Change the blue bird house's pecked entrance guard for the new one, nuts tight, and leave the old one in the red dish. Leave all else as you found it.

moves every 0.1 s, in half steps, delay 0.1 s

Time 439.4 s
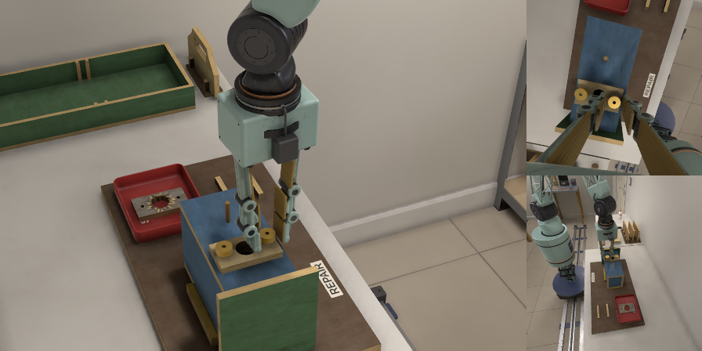C538 R501723498500600500589500545035e558537479

R500500500500534500500
R500500500500566500500
R502500499500580500500
R502500499500582500500
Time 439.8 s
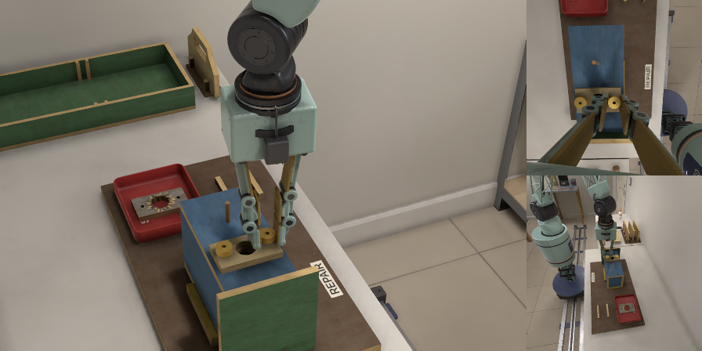C538 R501723499499600500600501506024e559536479

R502500499500582500500
R502500499500582500500
R502500499499582498500
R502500499499582498500
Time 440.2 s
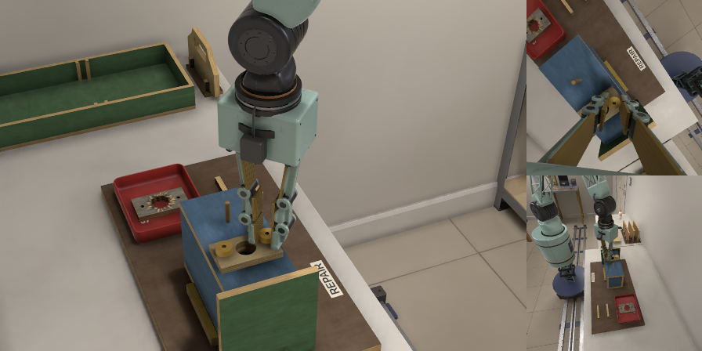C538 R501723499500600500585500447024e558537479

R502500499500582500500
R502500499500582500500
R502500499500582500500
R502500499500582500500
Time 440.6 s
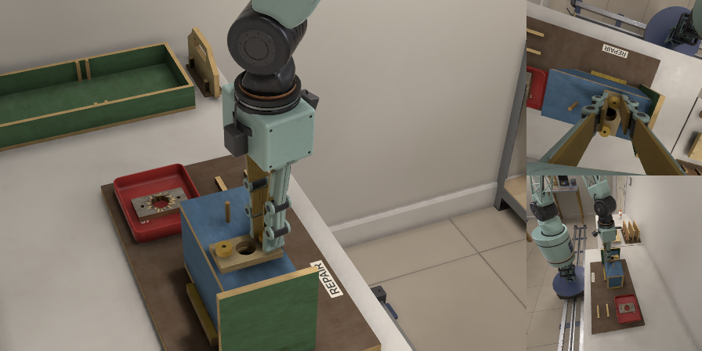C538 R501723499500600500538501407024e558537479

R502500499500582500500
R502500499500582500500
R502500499500582500500
R502500499500582500500
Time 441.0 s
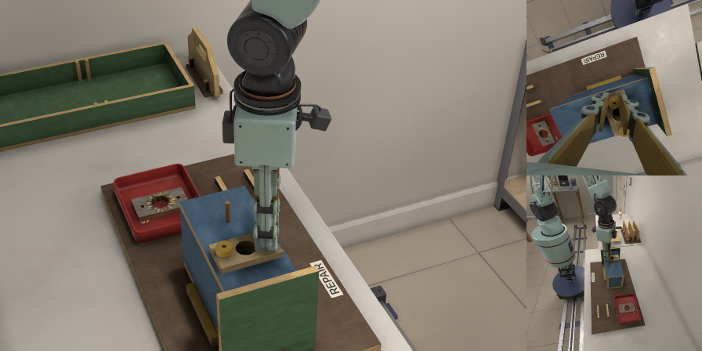C538 R501723499500600501477500403024e558537479

R502500499498582501500
R502500499498582501500
R502500499500582500500
R502500499499582498500
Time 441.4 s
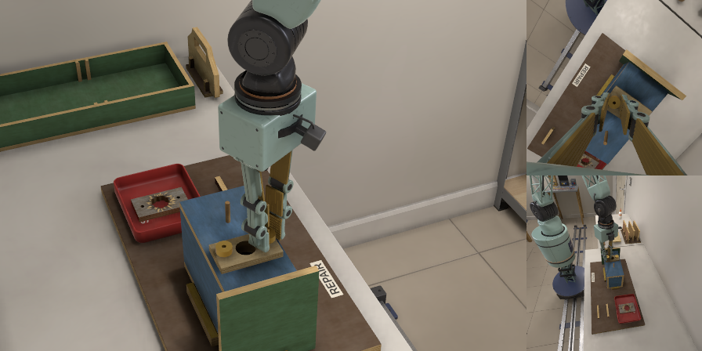C538 R501723499500600501424500435024e558537479

R502500499498582501500
R502500499500582500500
R502500499500582500500
R502500499498582501500
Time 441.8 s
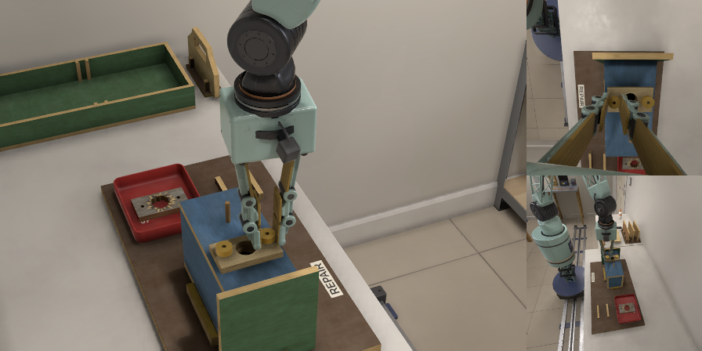C538 R501723499500600501400500491024e558537479

R502500499498582501500
R502500499500582500500
R502500499500582500500
R502500499500580500500
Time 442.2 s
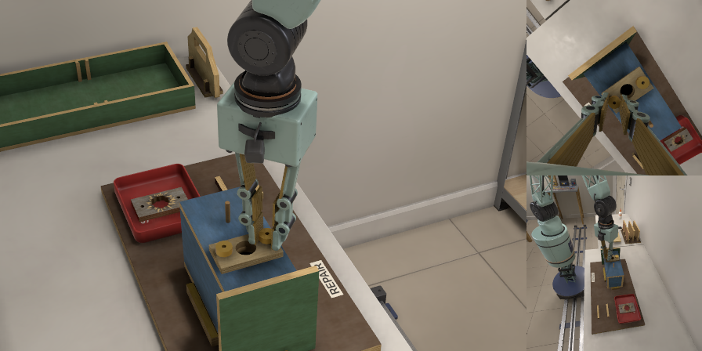C538 R501723499500600500414500551024e558537479

R502500499500582500500
R502500499500582500500
R502500499500582500500
R502500499500582500500
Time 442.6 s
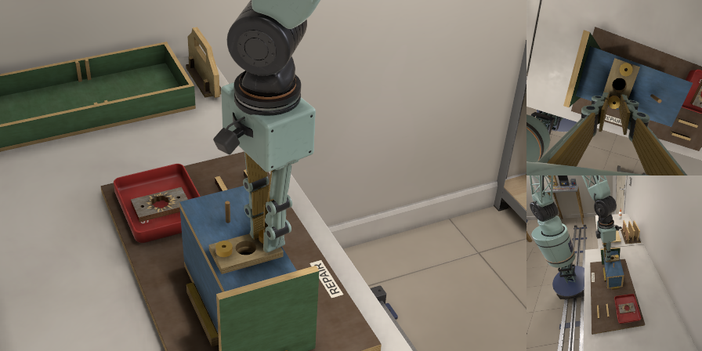C538 R501723499500600500460500591024e558537479

R502500499498582501500
R502500499500570500511
R502500499500540500500
hold
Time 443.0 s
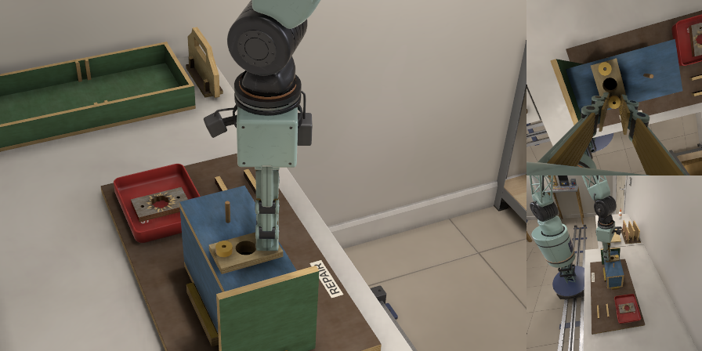C538 R501723499500600500507500600024e558537479

hold
R499500498500500500500
hold
R500500500500490500500
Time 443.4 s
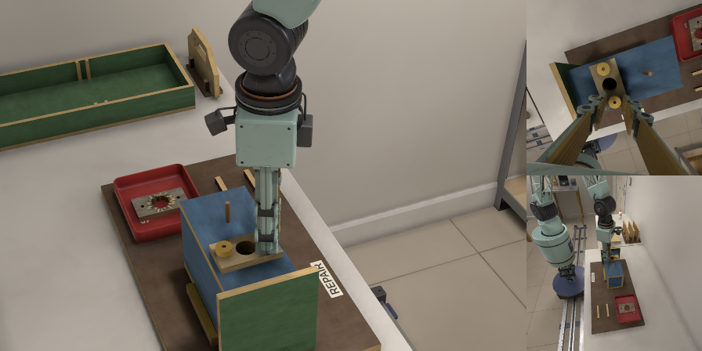C538 R502723498500600500508500600035e558537479

R500500500500458500500
R500500500500430500500
R500500500500418500500
R500500500500418500500
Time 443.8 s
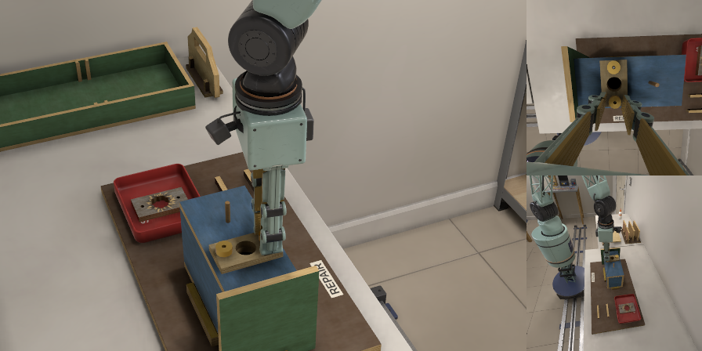C538 R502723498500600500464500593035e558537479

R500500500500418500500
R500500500500418500500
R500500500500418500500
R500500500500418500500
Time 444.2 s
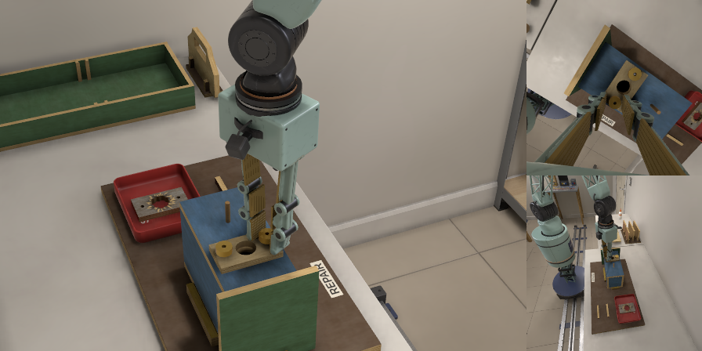C538 R502723498500600500416500555035e558537479

R500500500500418500500
R500500500500418500500
R500500500500420500500
R500500500500420500500
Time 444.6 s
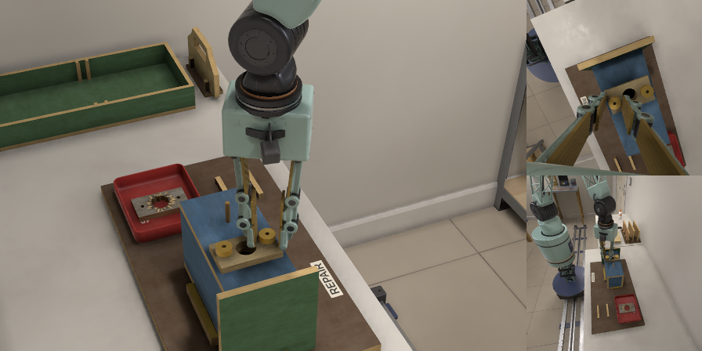C538 R501723498500600500400500496035e558537479

R501500502500418500500
R501500502500418500500
R500500500500418500500
R499500498502418499500
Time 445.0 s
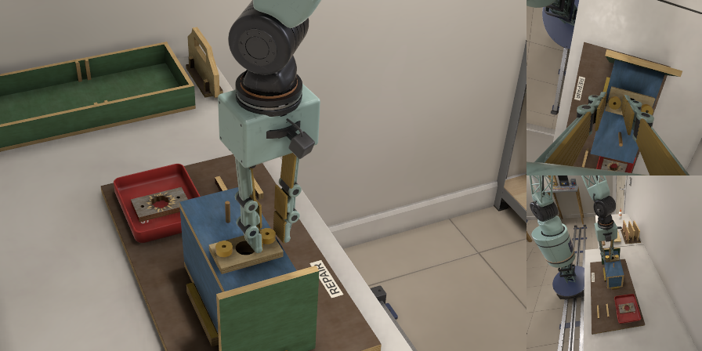C538 R502723499500600500421499439035e558537479

R500500500502418499500
R500500500500418500500
R500500500500418500500
R500500500500418500500
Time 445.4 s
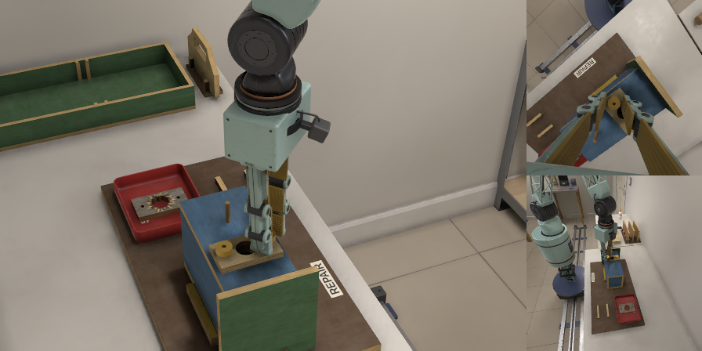C538 R502723499500600500472500404035e558537479

R500500500500418500500
R501500502500420500500
R500500500500420500500
R500498500500418500500
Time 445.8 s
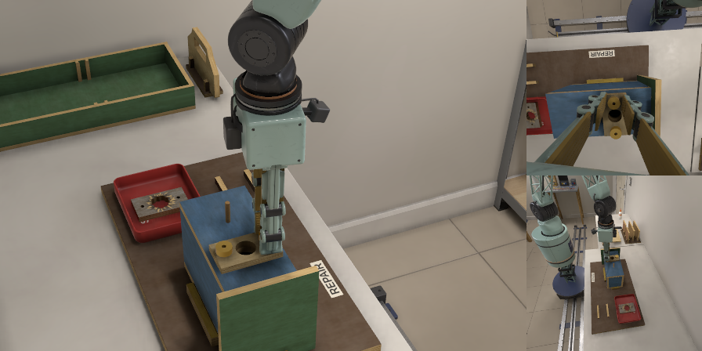C538 R502723499500600500533500406035e558537479

R500498500500418500500
R500500500500418500500
R500502500500418500500
R500500500500418500500
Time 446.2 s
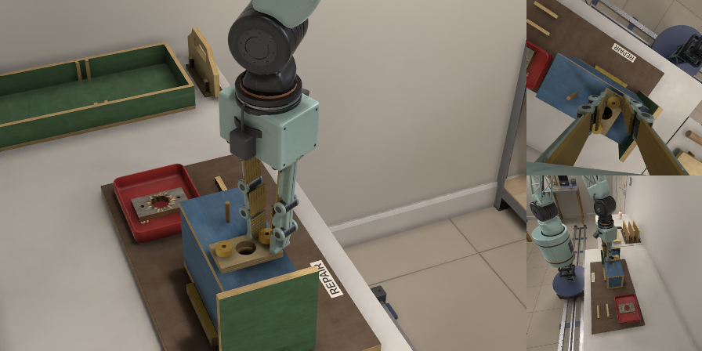C538 R502723499500600500582500443035e558537479

R500500500500418500500
R500500500500418500500
R500500500500420500500
R500500500500420500500
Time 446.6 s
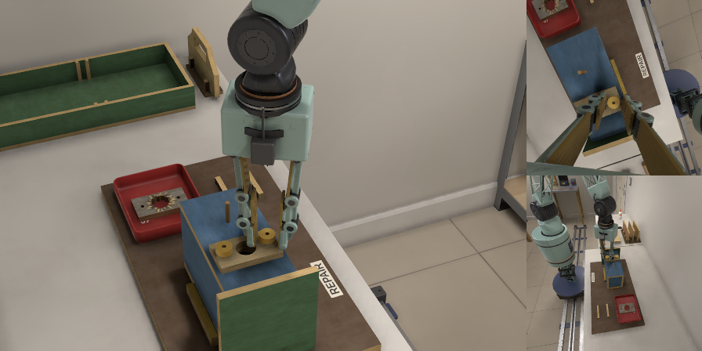C538 R502723499500600500600500501035e558537479

R500500500500418500500
R500500500500434500500
R500500500500466500500
hold
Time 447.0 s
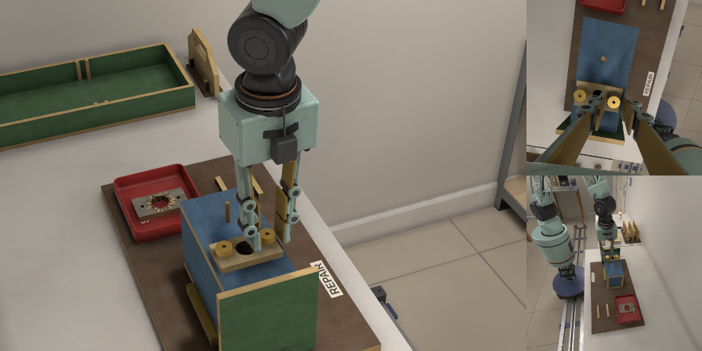C538 R502723499500600500589500545035e558537479

hold
hold
R500500500500500500475
R498500501500506500500
R498500501500534500500
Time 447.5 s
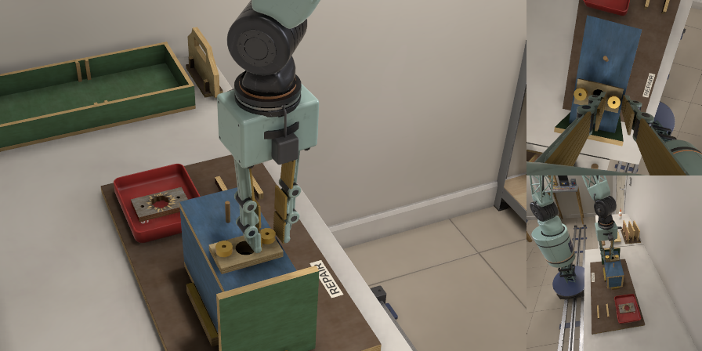C538 R501723499500600500590500544032e558537479

R500500500500566500500
R500500500500580500500
R500500500500582500500
R500500500500582500500
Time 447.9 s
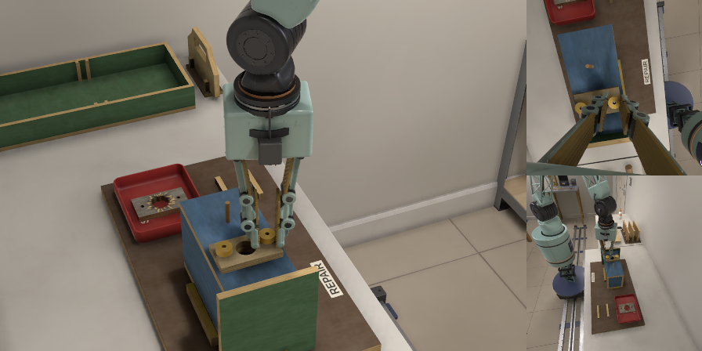C538 R501723499500600500600500491024e558537479

R500500500500582500500
R502500499500582500500
R502500499500582500500
R502500499500582500500
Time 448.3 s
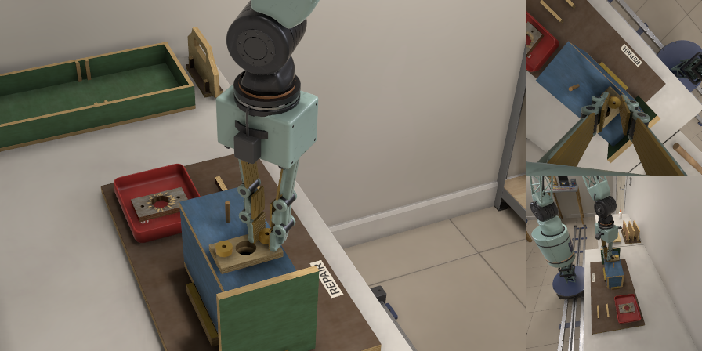C538 R501723499500600500576500434024e558537479

R502500499500582500500
R502500499500582500500
R502500499500582500500
R502500499500582500500
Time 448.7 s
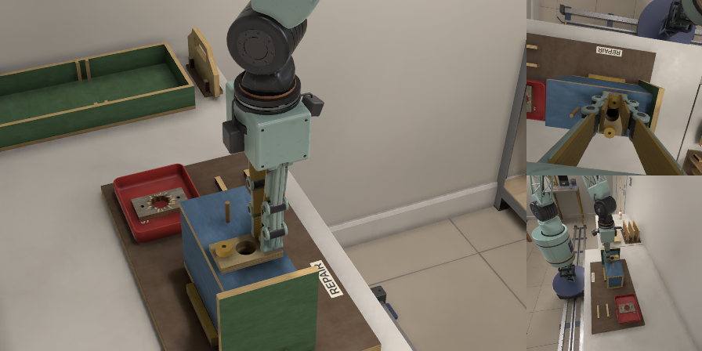C538 R501723499500600500523500403024e558537479

R502500499500582500500
R502500499500582500500
R502500499500582500500
R502500499500582500500
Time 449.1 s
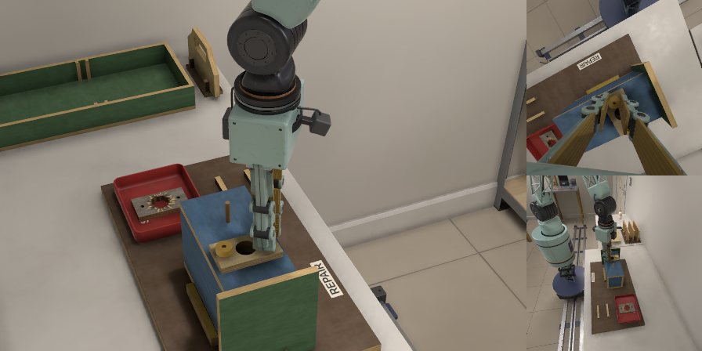C538 R501723499500600500462500408024e558537479

R502500499500582500500
R502500499500582500500
R502500499500582500500
R502500499500582500500
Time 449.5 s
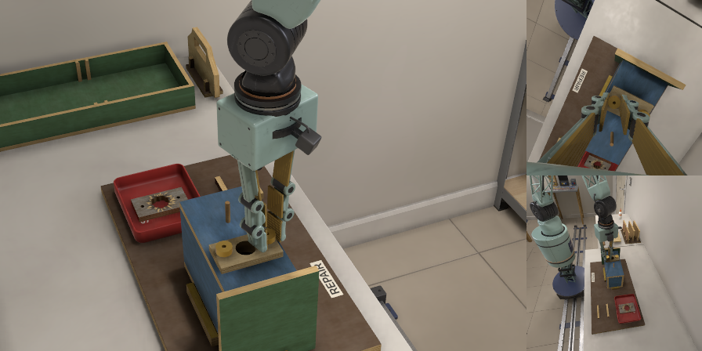C538 R501723499500600500415500447024e558537479

R502500499500582500500
R502500499500582500500
R502500499500582500500
R502500499500582500500
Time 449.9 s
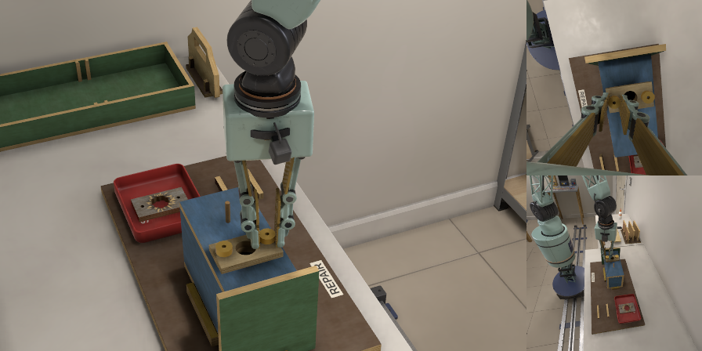C538 R501723499500600500400500507024e558537479

R502500499500582500500
R501500497500580500500
R501500497500580500500
R500500500500582500500
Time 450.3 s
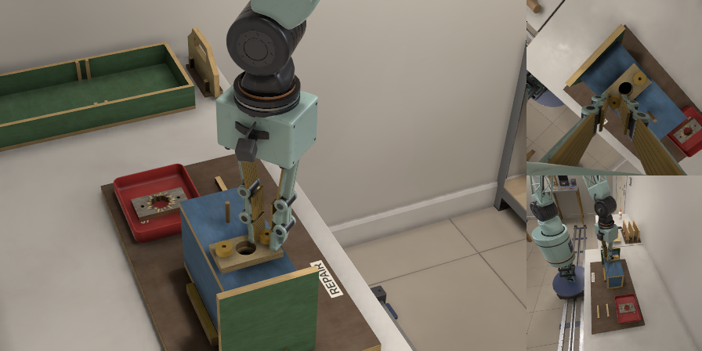C538 R501723499500600500422500563024e558537479

R500500500500582500500
R500500500500582500500
R499500498500582500500
R499500498500582500500
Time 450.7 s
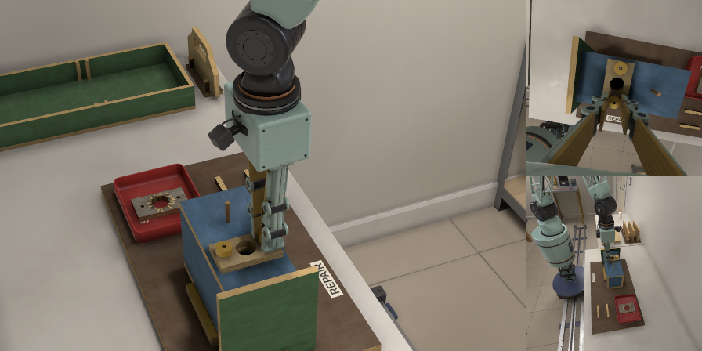C538 R501723499500600500467500594024e558537479

R500500500501572502511
R500500500501540502500
R500500500500512500500
hold
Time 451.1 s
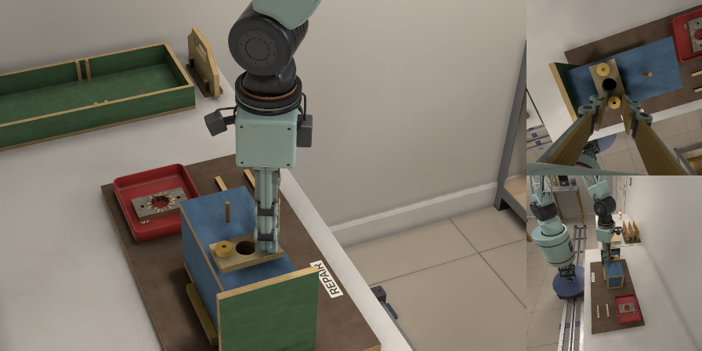C538 R501723499500600500508500600035e558537479

R500500500500488500500
R500500500500458500500
R500500500500430500500
R500500500500420500500
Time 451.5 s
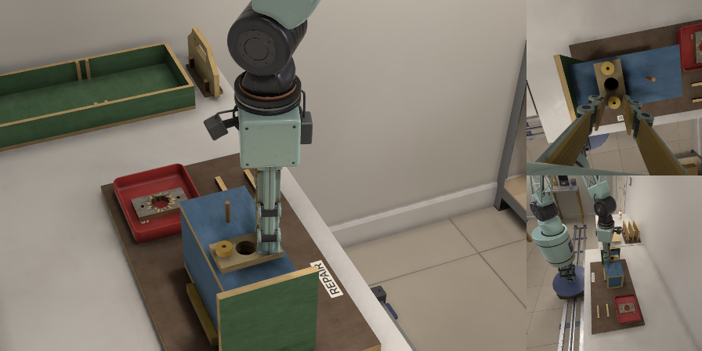C538 R501723499500600500479500598035e558537479

R502500499500418500500
R500500500500418500500
R500500500500418500500
R500500500500418500500
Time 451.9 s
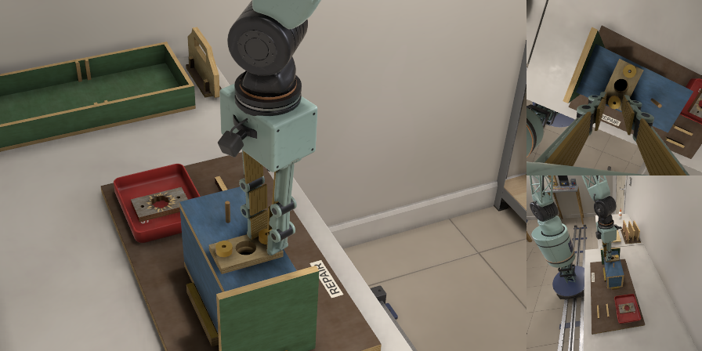C538 R501723499500600500426500567035e558537479

R500500500500418500500
R500500500500418500500
R500500500500418500500
R500500500500418500500
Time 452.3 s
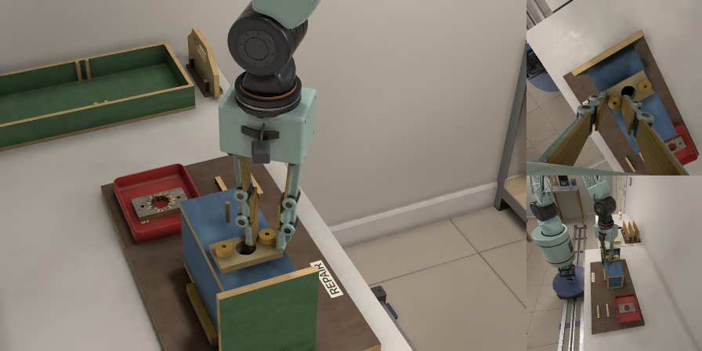C538 R501723499500600500402500519035e558537479

R500500500500418500500
R500500500500418500500
R500500500500420500500
R500500500502418499500
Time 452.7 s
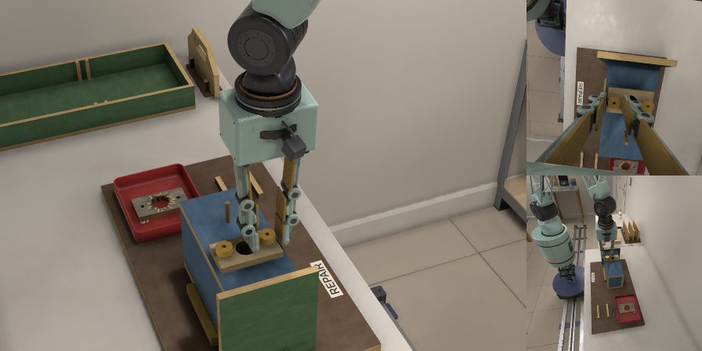C538 R501723499500600500413500452035e558537479

R500500500502418499500
R500500500500418500500
R500500500500418500500
R500500500500418500500
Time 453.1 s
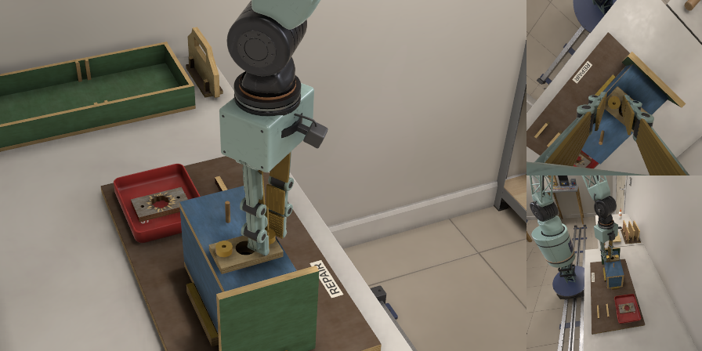C538 R501723499500600500458500409035e558537479

R500500500500418500500
R501500502500418500500
R500500500500420500500
R499500498500420500500
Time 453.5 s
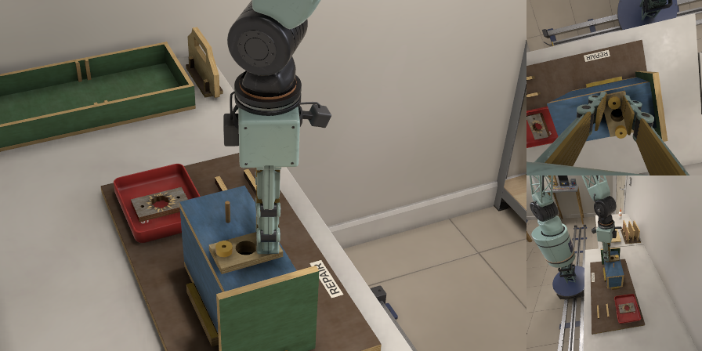C538 R501723499500600500511500401035e558537479

R500500500500418500500
R500500500500418500500
R500500500500418500500
R500500500500418500500
